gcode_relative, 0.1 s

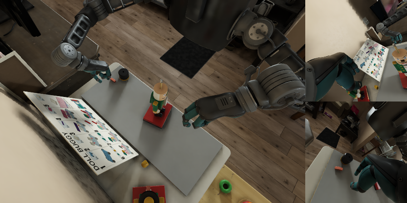R 491 -199 107, 6 19 -98, -93 37 1, 13, tips 15 27 124, 15 66 125, 6 43 75, -10 40 66. L 486 276 340, 29 -12 -95, -71 63 -30, 27, tips 15 -26 124, 24 -68 126, 6 -68 125, -10 -40 66. Base. Camera 716 308 817, -36 -31 -88, -67 74 2

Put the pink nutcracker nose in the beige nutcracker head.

T1 G91 G1 X-7.9 Y-6.9 Z-7.8 A0.9 B1.1 C3.7 S12.7
T2 G91 G1 X0.0 Y0.0 Z0.0 A0.0 B0.0 C0.0 S27.6
